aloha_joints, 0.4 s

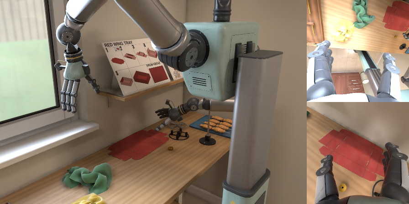R joints -22 18 -5 114 -22 -27 89, 495 -158 159, 76 38 -53, 57 -79 25, 126, tips 0 -75 145, 23 74 147, 0 74 147, -23 74 147. L joints 15 127 -17 128 -57 36 -131, 350 426 466, 4 -19 -98, 19 -96 19, 126, tips 0 76 145, 23 -74 147, 0 -74 147, -23 -74 147. Torso joints 926. Base. Camera -466 955 757, 64 -71 -31, -74 -67 0
[0.257, 2.223, -0.304, 2.226, -0.994, 0.621, -2.284, 1.00, 0.000, 0.076, 0.145, 0.023, -0.074, 0.147, 0.000, -0.074, 0.147, -0.023, -0.074, 0.147, -0.378, 0.322, -0.095, 1.986, -0.392, -0.467, 1.557, 1.00, 0.000, -0.075, 0.145, 0.023, 0.074, 0.147, 0.000, 0.074, 0.147, -0.023, 0.074, 0.147, 0.926, 0.000, 0.000, 0.000]

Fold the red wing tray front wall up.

[0.187, 2.031, -0.497, 2.252, -0.641, 0.487, -1.876, 1.00, 0.000, 0.076, 0.145, 0.023, -0.074, 0.147, 0.000, -0.074, 0.147, -0.023, -0.074, 0.147, -0.378, 0.321, -0.096, 1.982, -0.391, -0.463, 1.554, 1.00, 0.000, -0.075, 0.145, 0.023, 0.074, 0.147, 0.000, 0.074, 0.147, -0.023, 0.074, 0.147, 0.928, 0.000, 0.000, 0.000]
